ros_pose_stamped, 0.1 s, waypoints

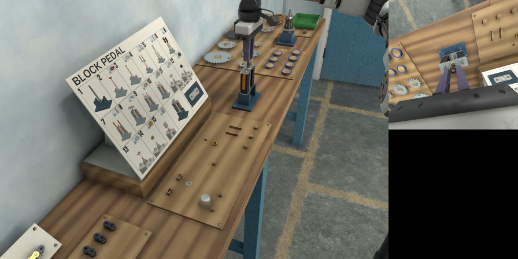R 667 -328 170, 0 0 -100, 8 100 0, 16. Camera 354 624 643, 39 -69 -61, -89 -45 -7
pose: {position: {x: 0.6667, y: -0.3276, z: 0.1698}, orientation: {x: -0.040, y: -0.999, z: 0.000, w: 0.002}}
gripper: {position: 0.0161}

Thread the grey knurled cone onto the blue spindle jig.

pose: {position: {x: 0.6670, y: -0.3276, z: 0.1552}, orientation: {x: -0.040, y: -0.999, z: 0.000, w: 0.001}}
gripper: {position: 0.0122}
